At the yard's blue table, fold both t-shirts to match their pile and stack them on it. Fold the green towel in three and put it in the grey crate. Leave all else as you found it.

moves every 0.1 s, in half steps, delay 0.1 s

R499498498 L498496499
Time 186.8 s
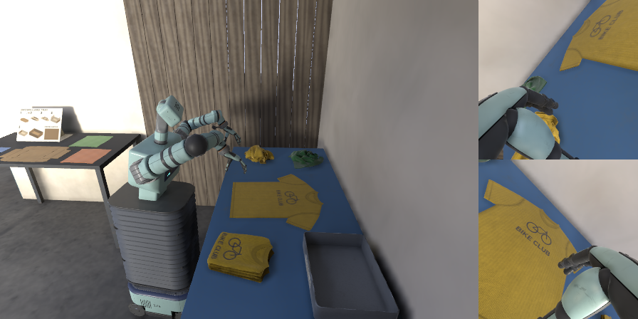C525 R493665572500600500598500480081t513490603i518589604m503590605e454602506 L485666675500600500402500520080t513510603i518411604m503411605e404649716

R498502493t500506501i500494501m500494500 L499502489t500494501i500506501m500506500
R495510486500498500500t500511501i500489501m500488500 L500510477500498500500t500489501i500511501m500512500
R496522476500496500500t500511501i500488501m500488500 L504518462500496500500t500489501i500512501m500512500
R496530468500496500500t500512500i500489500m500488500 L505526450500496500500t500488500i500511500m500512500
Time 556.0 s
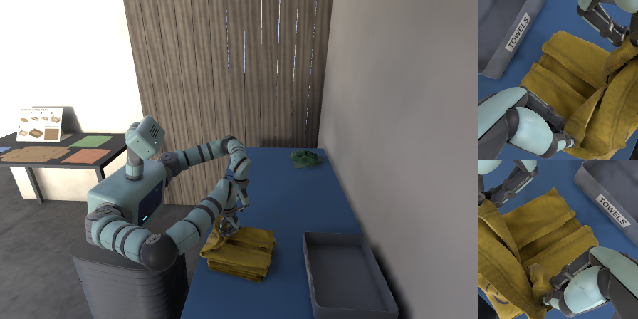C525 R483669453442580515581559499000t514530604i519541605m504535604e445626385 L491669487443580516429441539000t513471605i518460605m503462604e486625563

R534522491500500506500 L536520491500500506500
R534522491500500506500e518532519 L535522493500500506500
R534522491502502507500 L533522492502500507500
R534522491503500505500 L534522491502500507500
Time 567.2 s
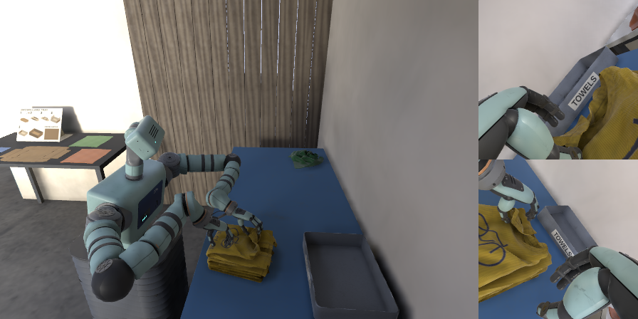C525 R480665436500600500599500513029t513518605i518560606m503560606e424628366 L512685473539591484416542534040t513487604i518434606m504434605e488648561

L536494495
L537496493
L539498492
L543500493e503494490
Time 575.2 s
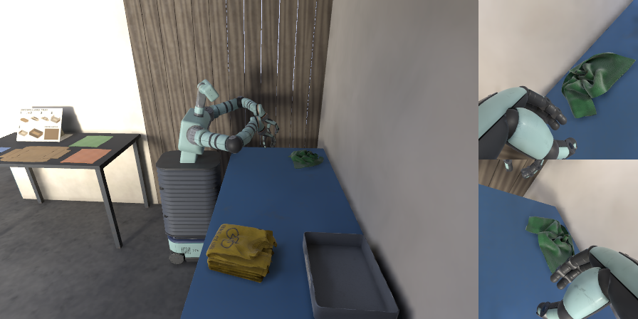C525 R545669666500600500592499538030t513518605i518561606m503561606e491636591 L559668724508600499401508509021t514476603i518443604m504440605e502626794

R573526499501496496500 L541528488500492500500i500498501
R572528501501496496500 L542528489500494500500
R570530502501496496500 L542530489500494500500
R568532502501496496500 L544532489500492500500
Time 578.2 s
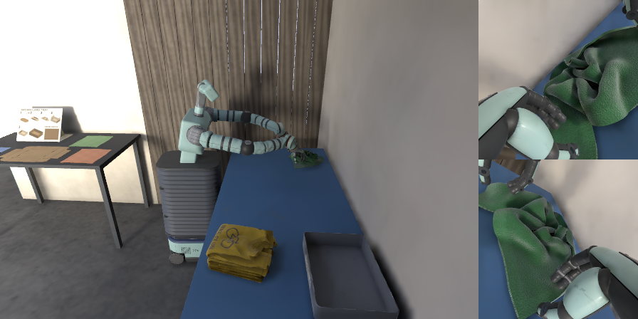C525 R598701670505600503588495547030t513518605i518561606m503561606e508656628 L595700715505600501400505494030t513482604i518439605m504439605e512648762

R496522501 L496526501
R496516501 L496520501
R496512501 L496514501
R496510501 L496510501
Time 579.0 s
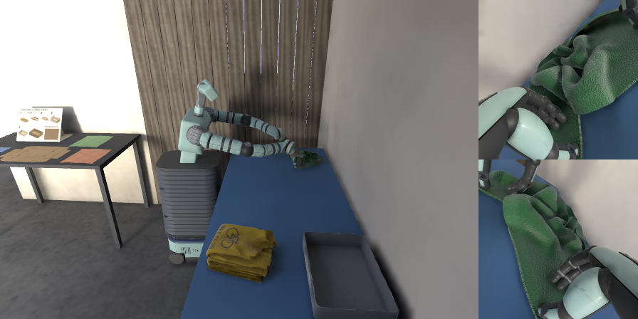C525 R598709670505600503588495547029t512519605i518561606m503561606e508660631 L595709715506600501400506494029t512481604i518439605m504439605e511653760

hold
Lt501502501
Rt501498500m500500499
Rt500502500i500496500m500496500 Lt501499501i500503500m500504500
Rt500504500i500494500m500495500 Lt500496501i500506500m500506500
R494502500 L496502501t500495500
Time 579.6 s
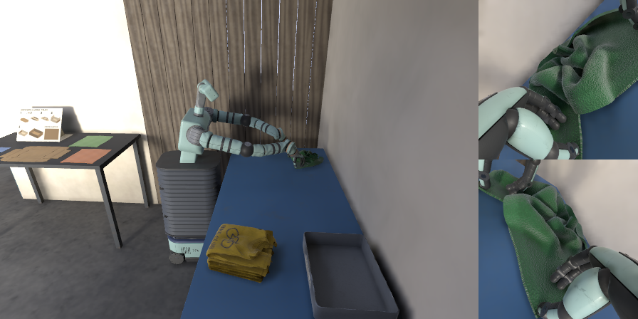C525 R598709670505600502588495547029t513519604i518560606m503560605e508660631 L595709715506600501400506494028t512481604i518440605m504440606e511653760

R494502498t500504500i500494500m500495500 L494502500t500494500i500506500m500506500
R494502498t501505500i500494500m500495500 Lt501494500i500506500m500506500e501496498
Ri500494500m500495500 L495502503t501494500i500506500m500506500
R494502498t500504500i500493500m500495500 Lt501494500i500506500m500506500
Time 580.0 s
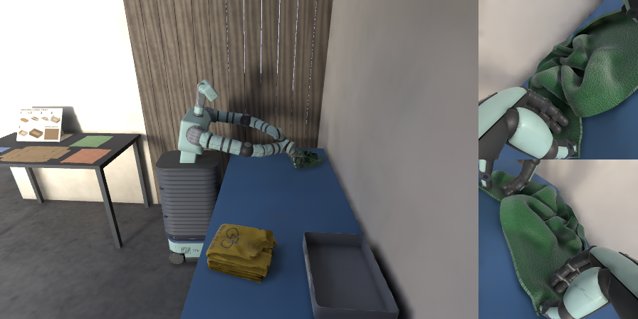C525 R597709670505600502588495547019t512522604i518553606m503554605e508660630 L594709715506600501400506494017t512477605i518446606m504447606e511652760

Rt500505500i500493500m500495500 L496502501t500493499i500507499m500506499
R494502498t500505500i500493500m500495500 Lt500493499i500507499m500506499
R494502498t500505500i500492499m500495500 L496502501t500494499i500507499m500506499
R494502498t500505500i500492498m500494500 Lt501495500m500505500
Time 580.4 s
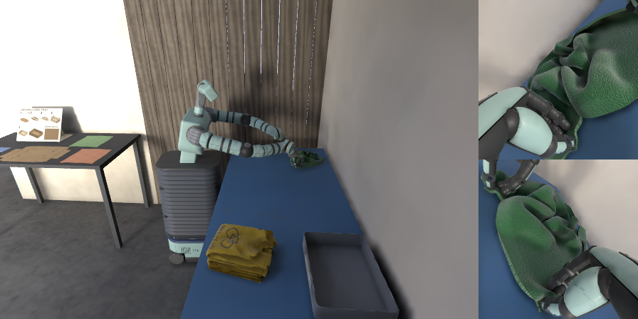C525 R597709670505600503588494547008t512527605i518547606m503549606e507660629 L593709715506600501400506494005t512471605i518453606m504453605e512652761

Rt500506500i500493498m500494500 L496500501t501495500i500506499m500505500
Rt500507499m500494499 Li500507499m500505500
Rt500504499i499496499m500497499 Lt501497499i499505499
Rt502518493i498487494m501492496 Lt502483494i498512495m500505497
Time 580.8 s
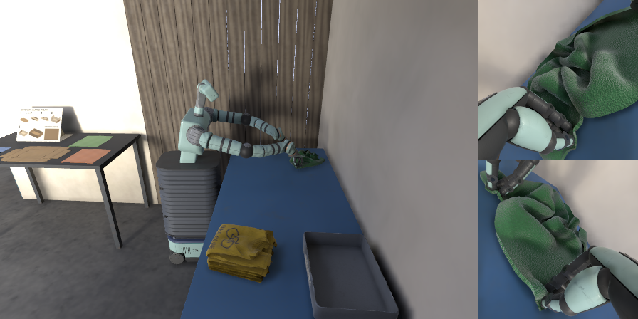C525 R597709670505600503588494547003t512528606i518543606m503545607e507660628 L593709715506600501400506494000t512469605i519455606m504458606e512652762

Rt504531485i497479489m501488493 Lt504469485i497521490m501510494
Rt506539477i496474484m501485491 Lt506460477i496527485m501513492
Rt506539478 Lm501510494
R496502499 Lt506468480
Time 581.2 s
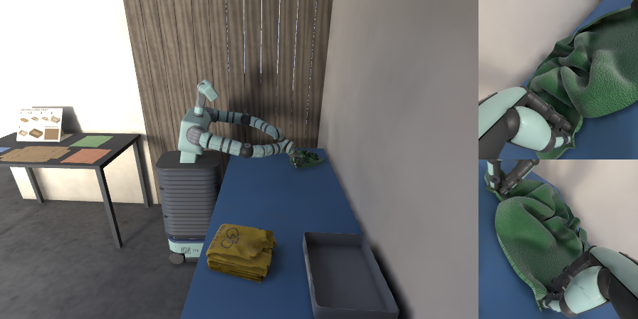C525 R597709670505600503588494547001t512529605i517541605m503543606e507660628 L593709715506600501400506494000t512462603i518458605m503463604e512652762

Lm501508495
Lt506475483
hold
R494496500 L496492501
R492486500 L493482502
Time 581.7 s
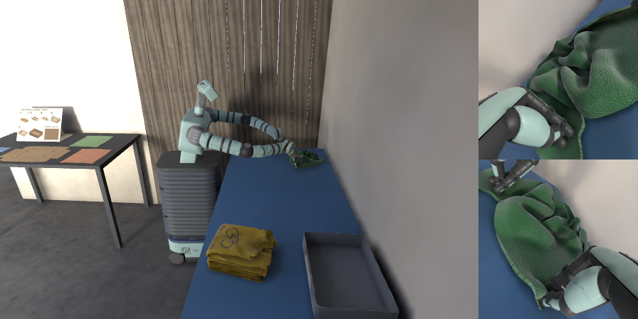C525 R597709670505600503588495547000t513529605i518541605m504544606e507660628 L593709715506600501400506494000t511455601i518463604m504468600e512652762

R488472499 L489470503
R484460498 L485460502i497519488
R482454499 L484456504
R484454500e501476488 L485456502
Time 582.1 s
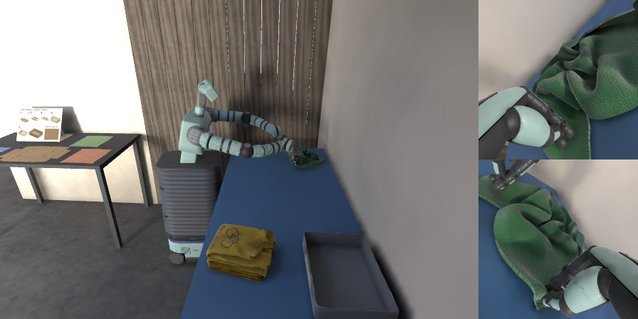C525 R595704669505600502588495547000t513529605i518542605m504543606e507659624 L592704715506600501400506494000t511454601i518464603m504468600e512649765

R488462499 L489462503t504491496i499507497m500496502
R490472499 L491472502t504490495i499507496
R492482500 L493484502t504488494i499509495m500497501
Lt505487493i500511493
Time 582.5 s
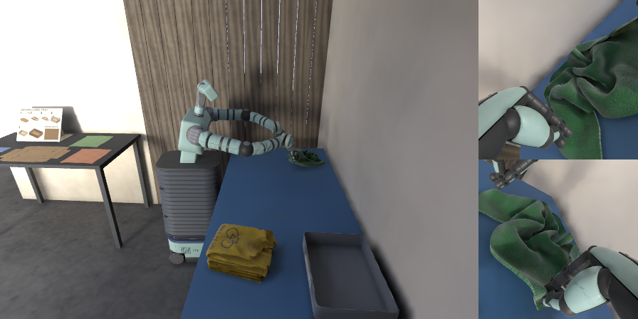C525 R593697669505600502588495547000t513529605i518542605m504543606e506655620 L590696716506600501400506494000t510454600i516463603m504468600e512645768

Lt504489496i500508495m499496502
Lt502497500i501503499m499494503
Lt501505502i502498501m498492504
Lt500507503i502497502m498492505
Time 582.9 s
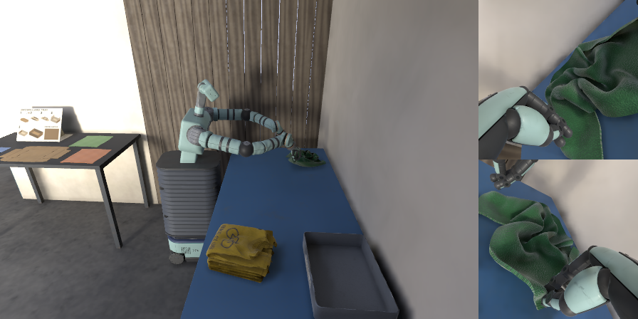C525 R593696669505600503588495547000t513529605i518542605m504543606e506654620 L589696715505600501400506494000t511453601i517463603m504466600e512644768

Lt499507502i500499501m498493504
R498498501
Lt498507502i500501500
Lt498509502i501500500m498492504
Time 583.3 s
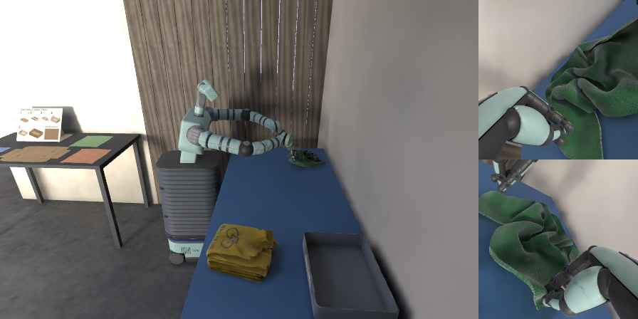C525 R593696669505600503588495547000t513529605i518542605m504543606e506654620 L589696715505600501400506494000t512455601i520458606m504465601e512644768

Lt498508502
Lm498493504
Lt497506502i500501500
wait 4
Lt497506501i501500500
hold
hold
Lt496505502
L498498501t496505502
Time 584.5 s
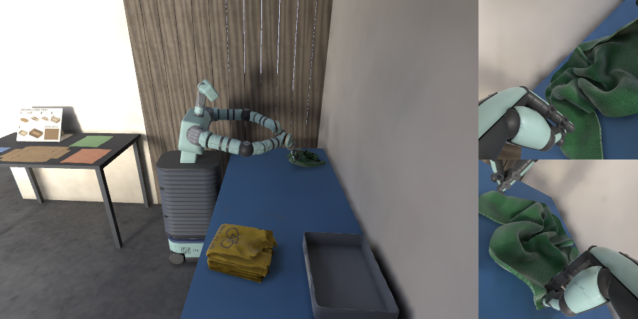C525 R593696669505600503588495547000t513529605i518542605m504543606e506654620 L589696715505600501400506494000t512456600i522460605m504465600e512644768

L500500500t496513503i501494502m498487505
L500502500t496525503i501482503m498479505
L500506500t496532503i502475503m497470505
L502508501499498498500t496527501i500479500m499480501
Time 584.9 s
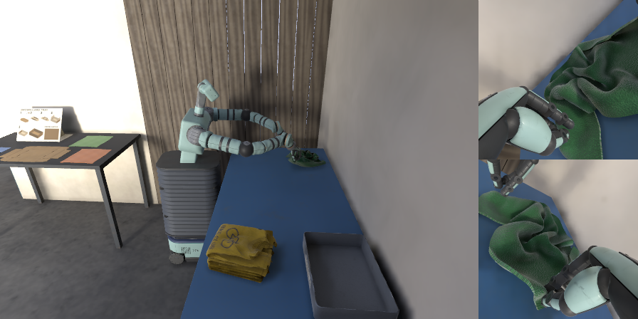C525 R593696669505600503588495547000t513529605i518542605m504543606e506654620 L590697715505600501400505494004t510468603i523450607m502452605e512645768

L502508501t500515500i499486499m501486500
L502508501501500498500i498495498
L504506499501500498500t502502501i498498499
L504506499i497500499m501498500
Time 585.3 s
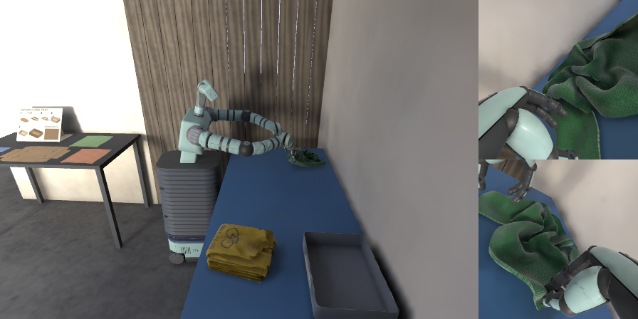C525 R593696669505600503588495547000t513529605i518542605m504543606e506654620 L591699715507600501400507494042t509488603i522433607m502434605e512646767

L502508499501498498500t502500500
L502506501501498496500t502500500i498500499m501500500
L502504501
R498496501 L498502499i499500500
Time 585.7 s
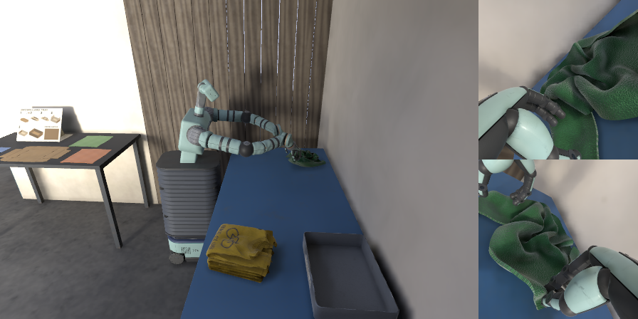C525 R593696669505600503588495547000t513529605i518542605m504543606e506654620 L593702715508600501401508493042t511488604i519434606m503433605e512648765

hold
L498498501t501499501i499500500
hold
hold
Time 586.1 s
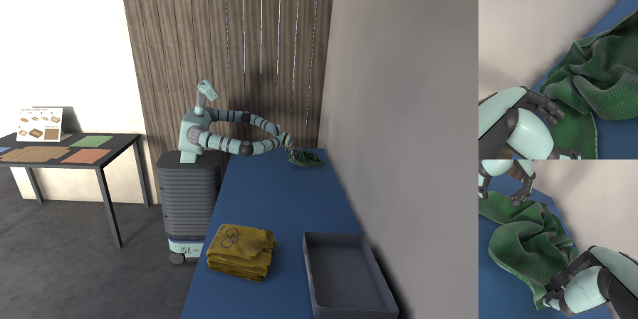C525 R593696669505600503588495547000t513529605i518542605m504543606e506654620 L593702715508600501401508493042t512488604i518433606m503433605e512648764

L496508501
L496518501
L498522501
L498520501
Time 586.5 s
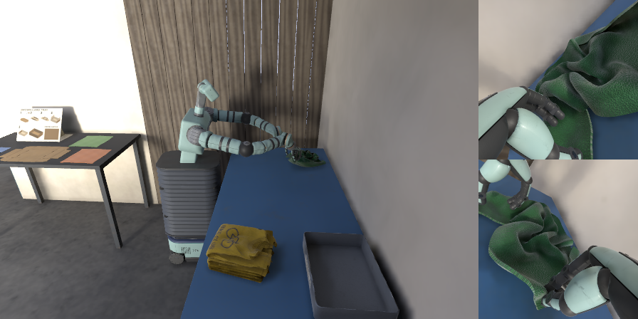C525 R593696669505600503588495547000t513529605i518542605m504543606e506654620 L593705715508600501401508493041t512488605i518433605m503433605e512650764

L496516501
L496512501
L496506501
L496504501t500501500
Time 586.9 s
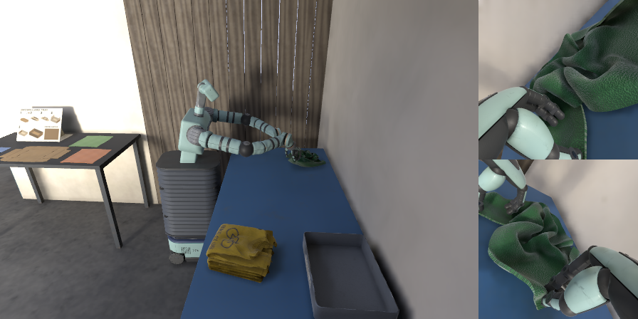C525 R593696669505600503588495547000t513529605i518542605m504543606e506654620 L593709715509600501401509493041t512487605i518433605m503433605e511652763

hold
hold
Lt500496500i500505500m500505500
L495504503
L493504502i500505500
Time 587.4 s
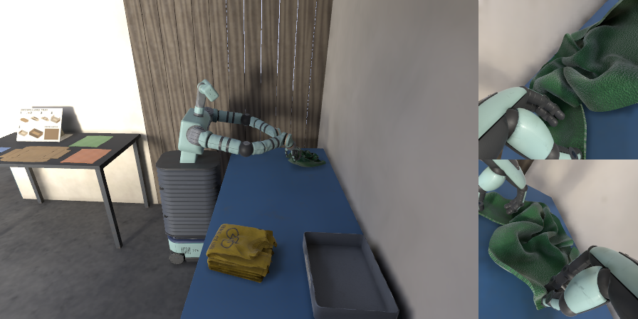C525 R593696669505600503588495547000t513529605i518542605m504543606e506654620 L593709715509600501401509493039t512486605i518435605m503435605e511652763

Lt501495500i500505500m500505500
L496504501i500505500
L494504500t500495500i500505500m500505500
L493504502t500495500i500506500m500505500
